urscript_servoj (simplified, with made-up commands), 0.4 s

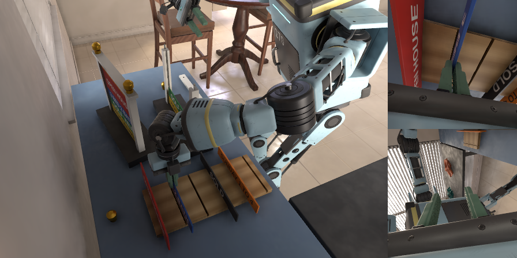R joints 104 41 -76 98 -34 68 -162, 420 -41 345, -42 82 -40, 26 -31 -91, 44. L joints 110 47 -111 69 91 -75 -51, 569 429 75, -3 14 -99, -96 -28 -1, 4. Torso joints 458. Base. Camera 564 902 761, -9 -71 -70, -99 12 0
right: servoj([1.8116, 0.7117, -1.3202, 1.7191, -0.5976, 1.1887, -2.8264])
right: rq_move(152)
left: servoj([1.9189, 0.8169, -1.9427, 1.2046, 1.5859, -1.3038, -0.8827])
left: rq_move(246)
set_torso([0.458])
set_base([0.000, 0.000, 0.0000])

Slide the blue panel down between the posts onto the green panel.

left: servoj([2.0780, 0.8475, -1.9240, 1.4034, 1.6092, -1.4539, -0.7522])
left: rq_move(255)
set_base([0.000, 0.000, 0.0001])
